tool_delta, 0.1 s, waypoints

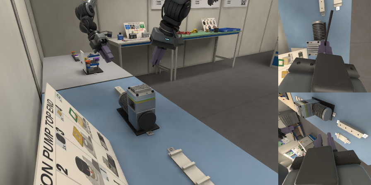R -158 207 879, 53 70 -47, -53 71 47, 20. L 59 178 690, -31 91 28, 95 27 19, 4. Base. Camera 434, -1 42 91, 100 3 0

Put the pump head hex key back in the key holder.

R501486506500500499505 L504507496503505461496 B500500499
